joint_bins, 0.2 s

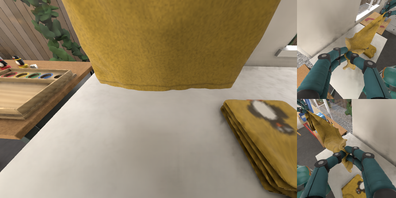R joints 101 97 -55 116 -52 57 -90, 423 -177 507, 45 67 -59, 78 -61 -9, 0, tips 0 -10 146, 12 4 147, -12 4 146. L joints 71 80 -11 114 -68 77 -80, 422 180 514, 46 -67 -58, -79 -61 8, 0, tips 0 7 146, 12 -5 147, -12 -5 147. Torso joints 481. Base. Head 3 42. Camera 192 5 262, 74 4 -67, 5 -100 0

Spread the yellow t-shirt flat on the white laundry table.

128 128 128 128 128 128 128 0 128 128 128 128 128 128 128 128 128 128 128 128 128 128 128 128 0 128 128 128 128 128 128 128 128 128 128 128 128 128 128 128
